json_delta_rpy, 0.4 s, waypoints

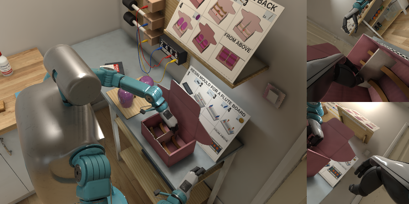R 465 -299 136, 72 27 -64, 61 22 77, 32, tips 15 23 124, 21 70 125, 4 70 125. L 506 -14 80, 24 -6 -97, -23 97 -11, 0, tips 15 -40 124, 16 -55 126, 6 -45 63. Base. Camera 43 -693 1204, 31 59 -74, 90 -44 2

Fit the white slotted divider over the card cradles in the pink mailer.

{"right": {"position": {"x": 0.1, "y": 0.0, "z": -0.1}, "thumb": {"thumb_x": 0.0, "thumb_y": -0.4, "thumb_z": 0.2}, "index": {"index_x": 0.0, "index_y": -0.2, "index_z": 0.4}, "middle": {"middle_x": 0.0, "middle_y": -0.4, "middle_z": 0.2}}, "left": {"position": {"x": 0.3, "y": 0.1, "z": -0.5}, "grip": 0.04, "thumb": {"thumb_x": -0.1, "thumb_y": 7.9, "thumb_z": -0.1}, "index": {"index_x": -0.9, "index_y": -7.1, "index_z": -0.2}, "middle": {"middle_x": 0.0, "middle_y": 0.0, "middle_z": 2.0}}}
